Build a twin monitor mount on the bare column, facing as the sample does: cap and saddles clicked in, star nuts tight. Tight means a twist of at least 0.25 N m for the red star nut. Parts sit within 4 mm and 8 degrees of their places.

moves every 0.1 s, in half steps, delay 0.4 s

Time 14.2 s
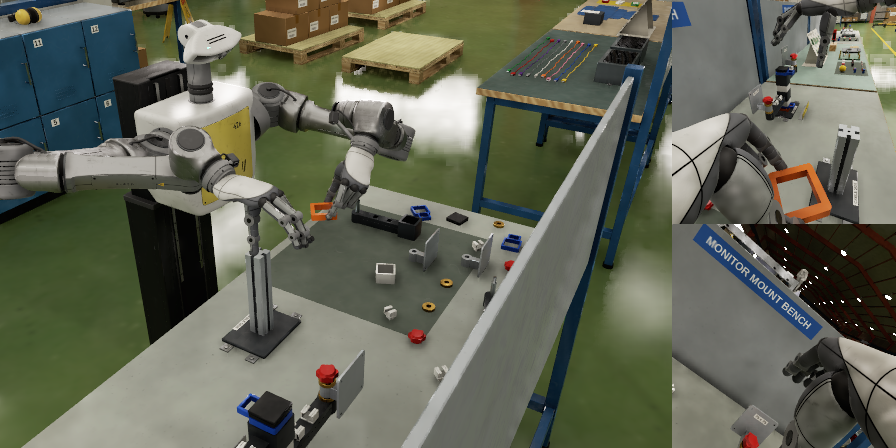C530 R477650495535589472577455455104t509490633i525612635m506613635r489613631e350624515 L494669562450586500496498600036t512487634i516419635m507452568r489453560e540668659

L428512432498534501500t500478497
L441516445498528500500t500478497
L456520461498520500500t500478497
L472518477498512500500t500478497
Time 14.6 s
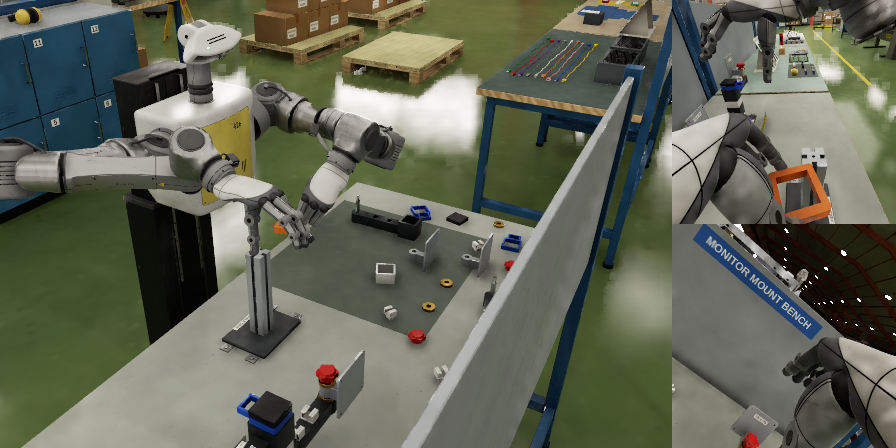C530 R477650495535589472577455455104t509490633i525612635m506613635r489613631e350624515 L476670545452586515526498597036t512487634i516419635m507452568r489453560e527664637

L487508493t500478497
Lt500478497
Lt500478497
Lt500478497
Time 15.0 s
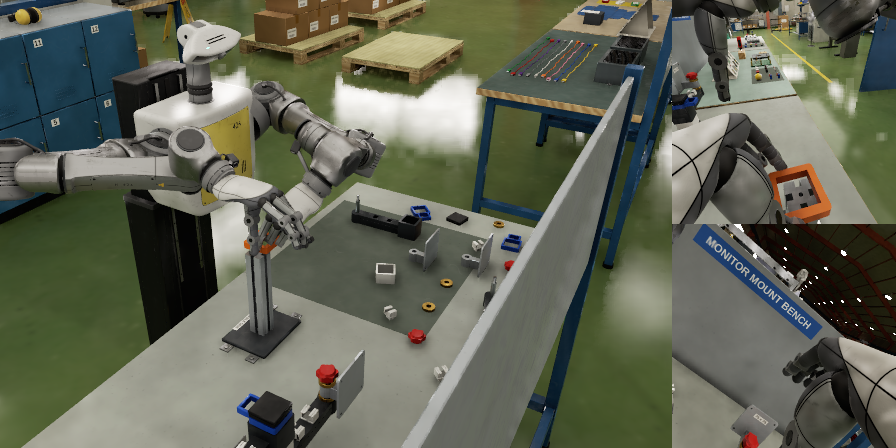C530 R477650495535589472577455455104t509490633i525612635m506613635r489613631e350624515 L465673535455586523544498590036t512487634i516419635m507452568r489453560e517662626

L499502504t500478497
L498506508502500500500t500478497
L500506508t500478497
L501500506500502500500t500478497
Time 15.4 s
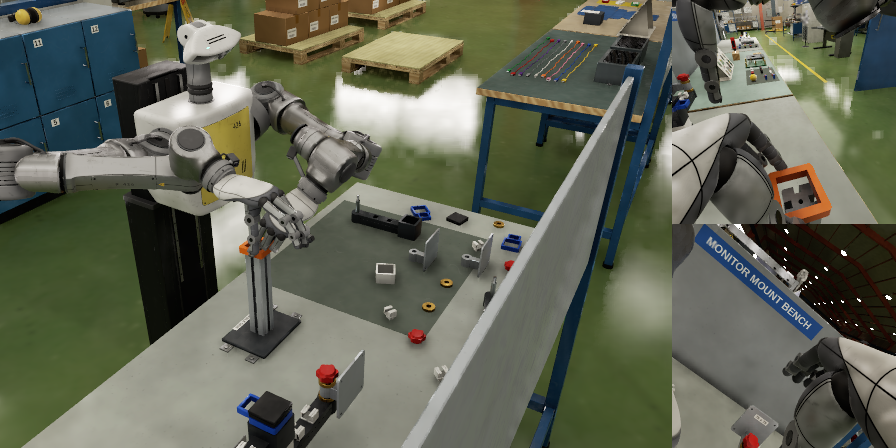C530 R477649496536589472577455455104t509490633i525612635m506613635r489613631e350624515 L464674534456586524545499589036t512487634i516419635m507452568r489453560e515662625

L499498504t500478497
Lt500478497
Lt500478497
Lt500478497
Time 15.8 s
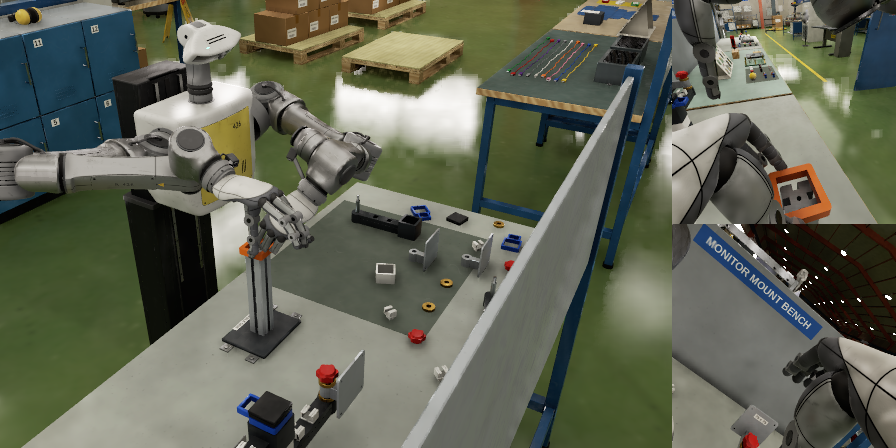C530 R477650495536589472577455455104t509490633i525612635m506613635r489613631e350624515 L464676534455586524545498589036t512487634i516419635m507452568r489453560e516663625

L497498505t500478497
L497502505t500478497
L497508503t500478497
L500512502t500478497
L499514504t500478497
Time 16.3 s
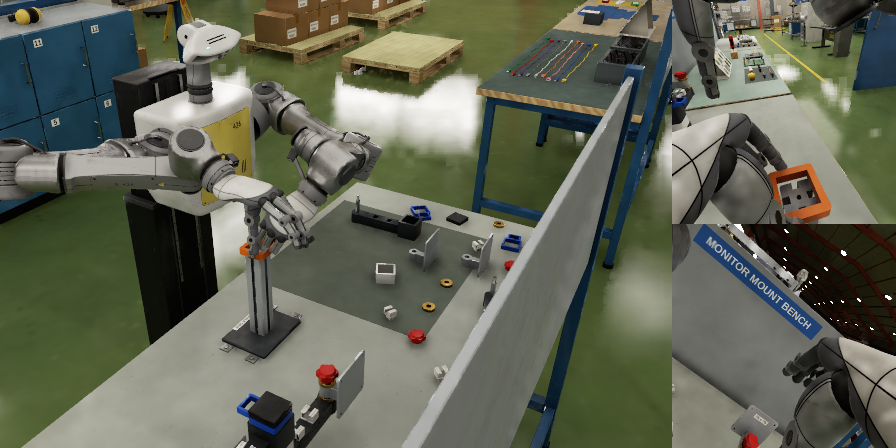C530 R477650495536589472577455455104t509490633i525612635m506613635r489613631e350624515 L464676535456586525546498589036t512487634i516419635m507452568r489453560e516663625

L499518504t500478497
L500528502t500477497
L500546502t500477497
L499568504t500477496
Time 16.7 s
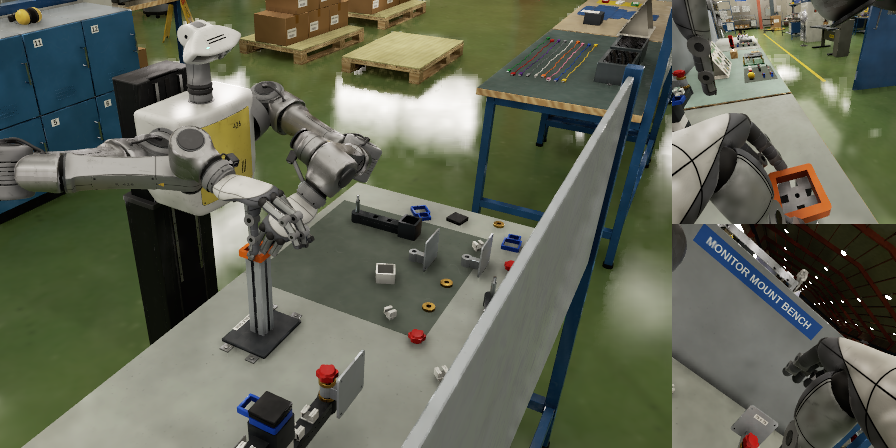C530 R477650495536589472577455455104t509490633i525612635m506613635r489613631e350624515 L463678535456586525546498589036t512487634i516419635m507452568r489453560e516664625

L499584504t500477496
L499588504t500477496
L500588502t500478497
L500588502t500478497
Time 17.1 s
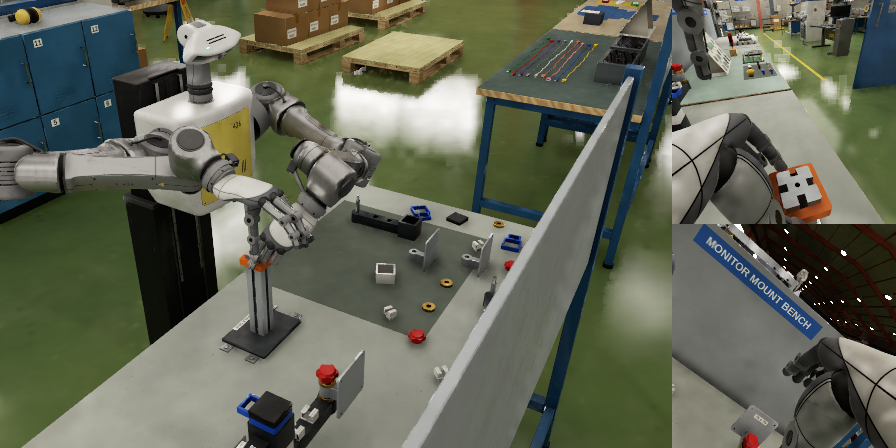C530 R477649495536589472577455455104t509490633i525612635m506613635r489613631e350624515 L463687535456586525546498589036t512487634i516419635m507452568r489453560e515672626

L500588502t500478497
L499588504t499478497e488540507
L499578504t499478497e492528506
L500556502t499477497e498508501
